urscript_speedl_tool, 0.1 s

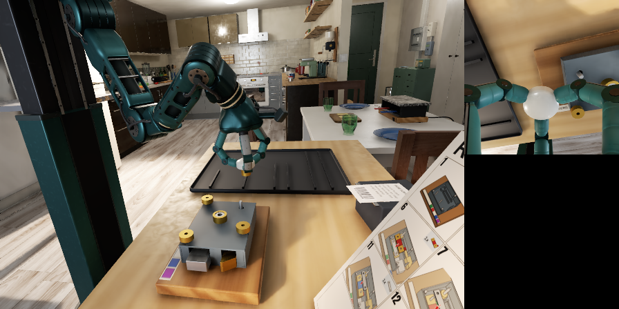R 14 228 560, 5 100 1, -81 5 -58, 33, tips 0 -26 135, 22 12 135, -21 12 135. Base. Camera 1154, -2 33 95, 100 7 0

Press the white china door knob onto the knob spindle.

speedl(in_tool([0.123, 0.116, 0.025, -0.02, 0.03, 0.31]), a=5)
rq_move(222)
set_thumb([0.000, 0.000, 0.000])
set_index([0.000, -0.010, -0.011])
set_middle([0.000, 0.000, 0.000])
set_base([0.000, 0.000, 0.00])
